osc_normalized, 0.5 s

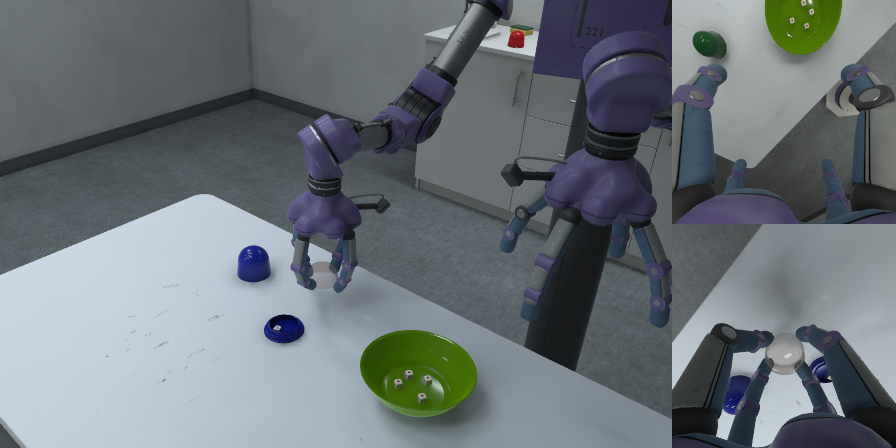R 600 -431 60, 1 -1 -100, 97 -23 1, 50, tips 0 -33 178, 38 0 187, 0 36 178, -37 0 187. L 737 15 274, 0 0 -100, -40 -92 0, 195, tips 0 110 179, 110 0 179, 0 -110 179, -110 0 179. Camera 1504 11 742, -79 -36 -49, -43 90 1

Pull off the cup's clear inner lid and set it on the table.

[-0.124, 0.017, -0.213, 0.000, 0.000, 0.000, 0.63, 0.000, 0.000, 0.000, 0.000, 0.000, 0.000, 0.000, 0.000, 0.000, 0.000, 0.000, 0.000, 0.000, -0.001, 0.000, 0.000, 0.000, 0.000, -1.00, 0.000, 0.000, 0.000, 0.000, 0.000, 0.000, 0.000, 0.000, 0.000, 0.000, 0.000, 0.000]
